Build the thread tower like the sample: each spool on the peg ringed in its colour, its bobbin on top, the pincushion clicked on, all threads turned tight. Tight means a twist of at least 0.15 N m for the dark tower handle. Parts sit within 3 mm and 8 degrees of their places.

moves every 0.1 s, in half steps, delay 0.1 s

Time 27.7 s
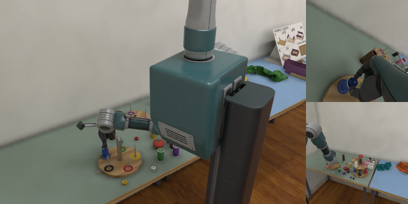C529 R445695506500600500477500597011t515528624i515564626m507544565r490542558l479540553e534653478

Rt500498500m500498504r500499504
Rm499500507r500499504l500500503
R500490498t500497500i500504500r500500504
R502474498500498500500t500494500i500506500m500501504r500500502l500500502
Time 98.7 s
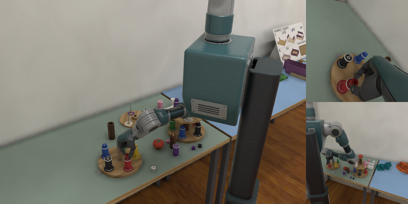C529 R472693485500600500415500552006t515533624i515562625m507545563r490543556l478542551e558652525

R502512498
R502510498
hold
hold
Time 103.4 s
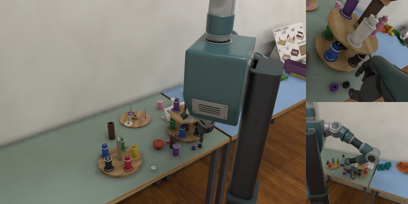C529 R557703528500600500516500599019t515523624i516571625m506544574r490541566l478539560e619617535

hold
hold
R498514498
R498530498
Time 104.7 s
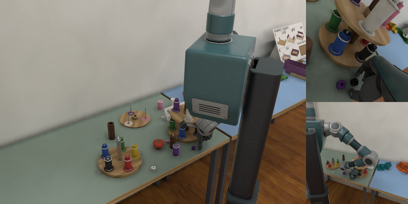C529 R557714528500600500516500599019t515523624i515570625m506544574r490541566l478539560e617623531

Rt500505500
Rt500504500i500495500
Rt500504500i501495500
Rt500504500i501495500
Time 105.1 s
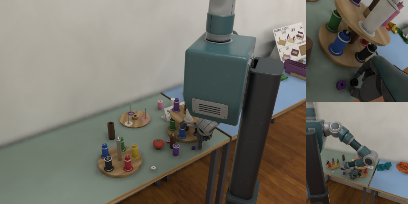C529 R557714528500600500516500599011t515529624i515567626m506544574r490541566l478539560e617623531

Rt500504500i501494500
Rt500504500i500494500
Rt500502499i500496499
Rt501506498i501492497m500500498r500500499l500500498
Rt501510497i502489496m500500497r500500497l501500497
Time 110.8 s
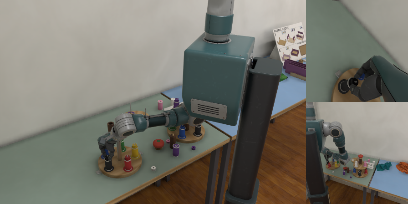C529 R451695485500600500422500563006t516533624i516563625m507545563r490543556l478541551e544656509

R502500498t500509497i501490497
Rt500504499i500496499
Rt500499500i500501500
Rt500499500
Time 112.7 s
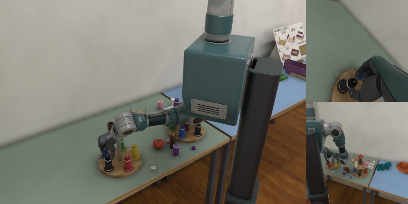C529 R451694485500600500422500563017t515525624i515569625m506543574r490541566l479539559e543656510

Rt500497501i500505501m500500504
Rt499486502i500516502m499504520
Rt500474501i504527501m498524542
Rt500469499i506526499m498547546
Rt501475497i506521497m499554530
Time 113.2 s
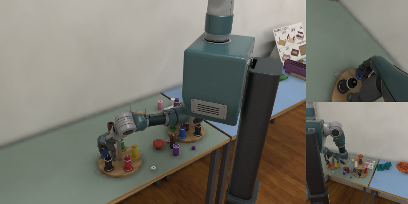C529 R451694485500600500422500563050t515507626i517591628m505553606r490541566l479539559e543656510

Rt500486497i505511497m502541510
Rm502522500
Rm502509500
hold
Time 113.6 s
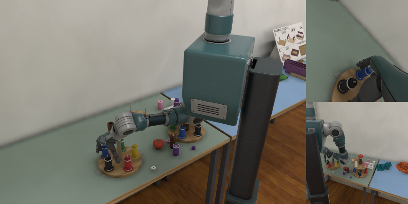C529 R451694485500600500422500563096t515488623i523603625m506604625r490541566l479539559e543656510

hold
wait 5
R502484500t500508502i500498501m500497500
R507464503500498500500t500513501i500493500m500492499
R522442515500492500500t500516501i500489500m500489500
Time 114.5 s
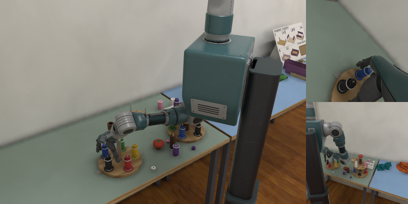C529 R451692485500600500422500563096t515491624i523602625m506605626r490541566l479539559e543655510

R539430529500486500500t500512500i500490499m500488500
R550424539500482500500t500511500i501490500m500487500
R553426547502480500500t500512500i501488500m500488500e537476571
R557448558502474498500t500506500i500488500m500488500e553466585
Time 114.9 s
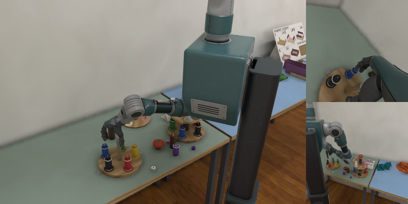C529 R459677492499600500416500555066t515508624i524588625m506589625r490541566l479539559e548654518

R561474570500468498500t500504500i500496500m500495500e577454596
R554498575500464498500t500503500i500496500m500495500
R541510575500462500500m500497500
R525516573500464500500t500502500m500498500r500500499
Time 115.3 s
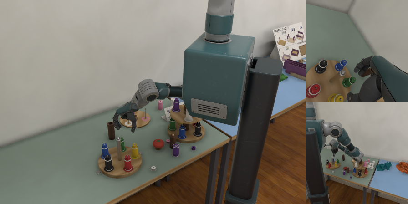C529 R471673507500600500406500534051t515514624i524580625m506580625r490541566l479539559e562645537

R511516573500464500500m500498500r500499500
R494518572498464500500t500503500i500498500m500498500
R480516570498464500500t500501500i499500500m500499500
R462516570500464500500
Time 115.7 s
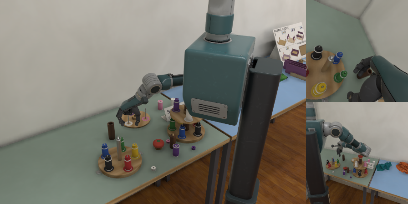C529 R472677522501600500400501507046t515516624i524577625m506578625r490540566l479539559e572631551

R449516568500464500500i500501500
R433516567500464502500
R425514564500464502500
R419514554500468502500
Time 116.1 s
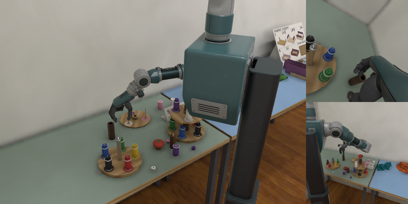C529 R460680537500600500402500481047t515516624i524578625m506578625r490540566l479539559e565624557

R424514544500474502500
R447520526500482500500
R473524512500490500500
R492518501
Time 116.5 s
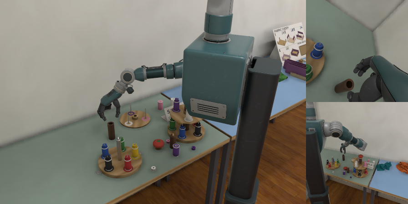C529 R446684546501600499406501465047t515516624i524578625m506578625r490540566l479539559e550625556

hold
R502500498502500502500
hold
hold
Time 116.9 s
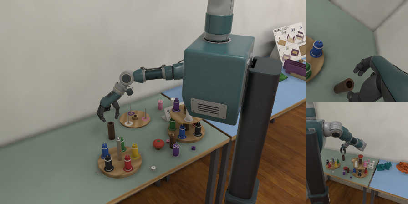C529 R446686546500600500407500465047t515516624i524578625m506578625r490540566l479539559e548626555

R500512498
R499528496
R501542496
R501544496
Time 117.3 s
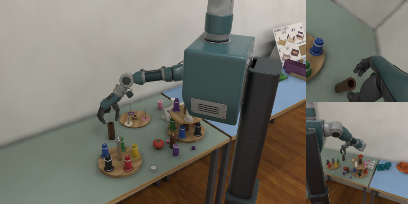C529 R445690546500600500407500465047t515516624i524578625m506578625r490540566l479539559e548627554

R501536496
R501524496
R502512498
hold
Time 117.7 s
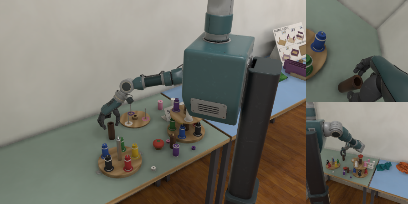C529 R445697546500600500407500464047t515516624i524578625m506578625r490540566l479539559e547629552

hold
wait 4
R500496498
hold
hold
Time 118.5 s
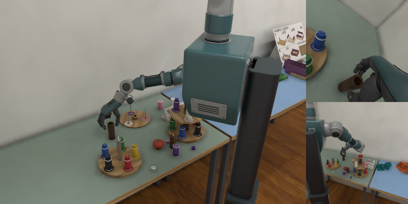C529 R445697546500600500407500465047t515516624i524578625m506578625r490540566l479539559e547630551

hold
Rt500505500i500495500m500495500
hold
Rt500505500i500495500m500495500
Rt500504500i500495500m500495500
Rt500504500i500495500m500495500
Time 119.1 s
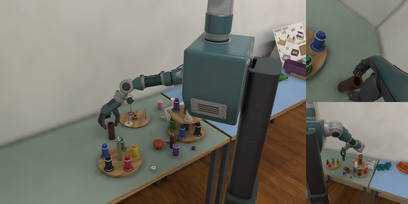C529 R445697546500600500406500465037t515521624i524573625m506573625r490540566l479539559e547630551

Rt500504500i500495500m500495500
Rt500504500i500495500m500495500
Rt499500500i500499500m500495500
Rm500495500
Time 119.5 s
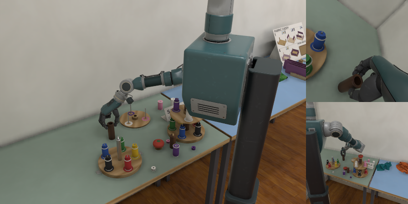C529 R445697546500600500406500465029t515524625i524568626m506567625r490540566l479539559e547630551

R501500496t500508498i499496499m500498499r500501499
Rt501515497i499493499m500497498r500500497l500500498
Rt501513497i499495499m500498498l501500497
R501490496t501513497i499494498m500496498r500500497
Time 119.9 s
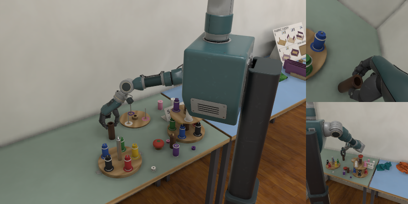C529 R445697546500600500406500465028t515524624i524567626m506566625r490540565l479539559e547630551

R503474493i499493498m500495498r500500497l501501498
R507454481m500494498r500500497l500500498
R514436459t502513497i499492498r500500497l500500498
R521426440r500500497l500500498
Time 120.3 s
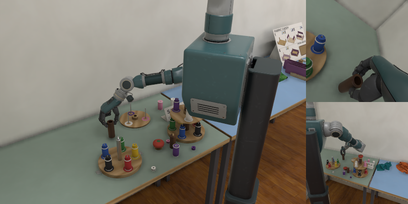C529 R446692545500600500406500465027t515525624i524568625m506566625r491540561l479540555e548628553

R526420429t502514497l500501498
R525422425t501516496i499491498m499493498r500501497l500501498
R525422424t501517495i499490497m499492497l500501498
R525422424
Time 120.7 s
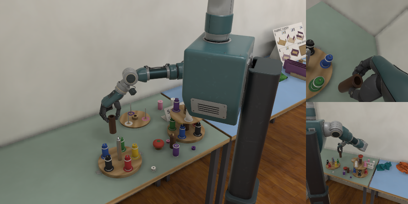C529 R450676531499600501406500465027t515525624i524567625m506566625r491540558l479541553e553625556

R527422423r499501499l500501499
R529426421t502517496l500501499
R528432417
R526448419m500493498r500502499
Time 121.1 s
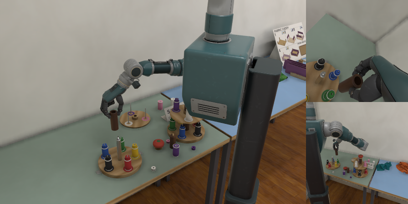C529 R456661516499600500406500465026t515525624i524567625m506565625r490541557l478542551e553624557

R525470425
R520496442
R513520466
R506524485
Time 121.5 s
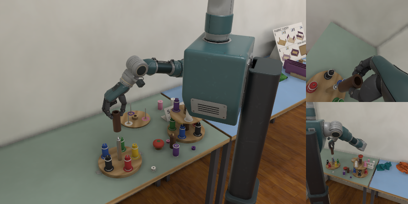C529 R461654501500600500406500465026t515525624i524567625m506565625r490543556l478542551e549626555

R501514494
hold
hold
hold
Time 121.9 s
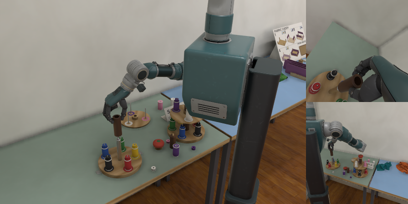C529 R461657500500600500406500465026t515525624i524567625m506565625r490543556l478542551e550628554

hold
R502508498
R502518500
R502528498
R500534498
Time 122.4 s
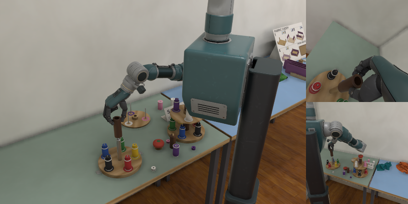C529 R461660500500600500406500465026t515525624i524567625m506565625r490543556l478542551e551628554

R499544496
R502558498
R502576498
R502592498e516518485
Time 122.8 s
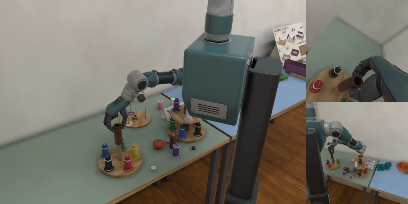C529 R461670500500600500406500465026t515525624i524567625m506565625r490543556l478542551e553631552

R501596496
R502588498
R501564496
R502536498
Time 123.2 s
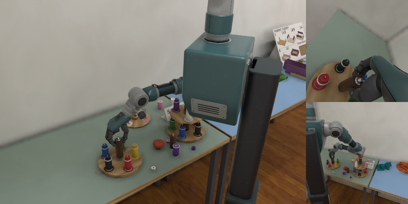C529 R461690500500600500407500465026t515525624i524567625m506565625r490543556l478542551e556635548

R502516498
hold
hold
hold
hold
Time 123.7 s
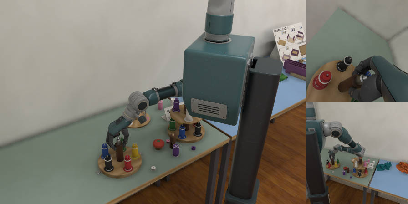C529 R461693500500600500406500465026t515525624i524567625m506565625r490543556l478542551e556637546

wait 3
Rt501509498i499495499m500497499
Rt499500500i500499500m500499500
Rt500499500i500501500m500501500
Rt500499500i500502500m500502500
Rt500499500i500502500m500503500
Rt500498500i500503500m500503500
Rt500494500i500506500m500508500r500499504l500498503
R500498498t500495500l500499503
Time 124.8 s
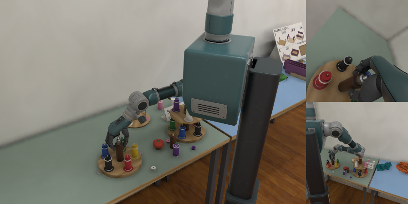C529 R461693500500600500406500465033t515522625i524570625m506569625r490543556l478542551e556637547

Rt500497500r500498507l501498506
Rl500499504
R501494496t500498500i500502500m501502500r500500503l500500503
R501478496t500497500i500504500m501503500r500500502l500500502
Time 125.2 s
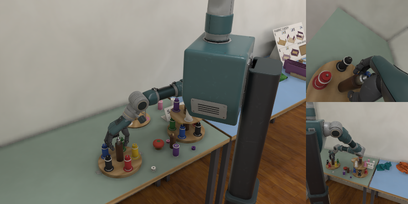C529 R461693500500600500406500465043t515518625i524575625m506575625r490541563l478540557e556637547

R500458498r500500502
R500432500m500502500
R503420506r500500502l500500501
R506434527r500499501
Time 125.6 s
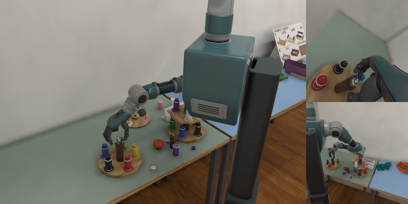C529 R461682500500600500406500465048t515515625i524579625m507578625r490541565l478540558e556634549

R508458555
R513478585l501499501
R514488605
R517496613
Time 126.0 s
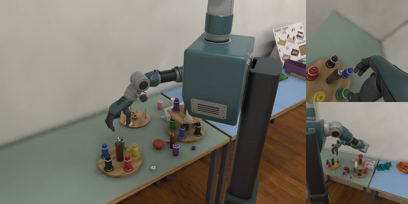C529 R463674514500600500407500465049t515515625i524579625m506579625r490540566l479539559e559626556

R514500611
R514506611
R514510611
R516514611500500500500
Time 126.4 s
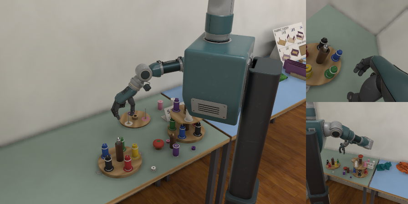C529 R466675538500600500407500464049t515515625i524579625m506579625r490540566l479539560e567616562

R516520611
R516524609
R514528607
R516532607
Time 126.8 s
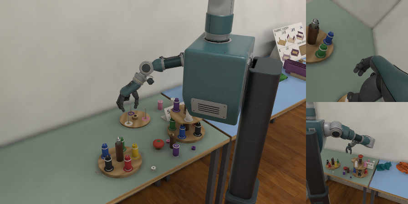C529 R469679561500600500407500464049t515515625i524579625m506579625r490540566l479539560e570612564

R516536605
R515540599
R513542587
R508540557
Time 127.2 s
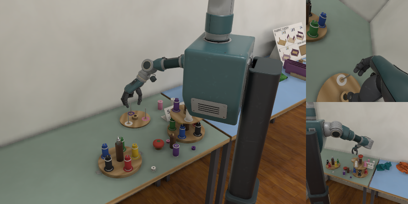C529 R472687583500600499407500464049t515515625i524579625m506579625r490540566l479539560e566615563

R504534528
R503520506
hold
hold
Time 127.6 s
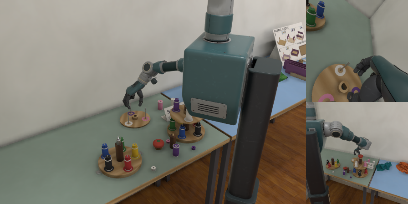C529 R473693589500600499407500464049t515515625i524579625m506579625r490540566l479539560e560619561

R502498498
R500502498
R500510498
R499520496
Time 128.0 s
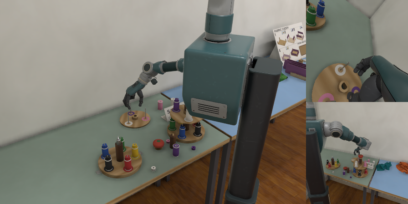C529 R473694590500600500407500464049t515515625i524579625m506579625r490540566l479539560e560619561

R501534496
R501546496
R501556496
R500558498
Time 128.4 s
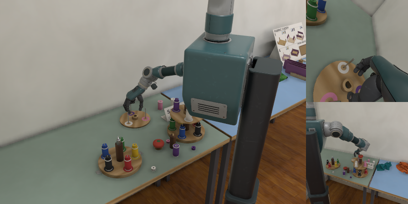C529 R473702589500600500407500464049t515515625i524579625m506579625r490540566l479539560e557623558

R500546498
R501528496
R501510496
R504502497
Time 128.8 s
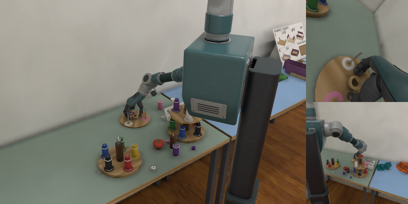C529 R473711589500600500407500464049t515515625i524579625m506579625r490540566l479539560e551627554

R502498498
hold
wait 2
R501496496
R503494495
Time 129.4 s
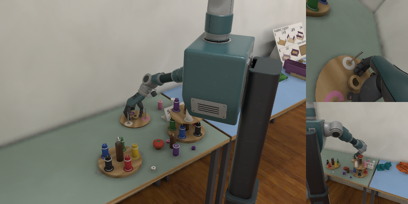C529 R473711589500600500407500464049t515515625i524579625m506579625r490540566l479539560e551627554

hold
hold
hold
Rt500504500i500497500m500496500
Rt500505500i500495500m500495500
